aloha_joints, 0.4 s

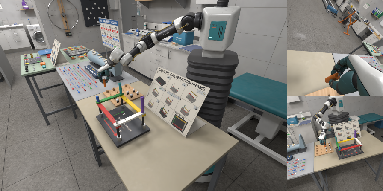R joints -7 65 87 26 -70 78, 371 -677 985, 1 -4 -100, 33 -94 4, 9, tips 16 36 124, 23 62 124, 4 59 121, -10 40 66, -21 39 60. Torso joints 449. Base. Camera 1176 9 1466, -77 -37 -52, -41 91 -4
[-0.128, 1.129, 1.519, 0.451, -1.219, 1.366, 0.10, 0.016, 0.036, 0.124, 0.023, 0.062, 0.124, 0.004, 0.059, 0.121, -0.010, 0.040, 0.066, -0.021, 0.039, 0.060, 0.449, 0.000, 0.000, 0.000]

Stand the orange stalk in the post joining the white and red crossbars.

[0.257, 0.924, 1.476, 0.383, -1.319, 0.871, 0.00, 0.016, 0.051, 0.119, 0.022, 0.055, 0.121, 0.004, 0.052, 0.117, -0.010, 0.040, 0.066, -0.021, 0.039, 0.060, 0.449, 0.000, 0.000, 0.000]
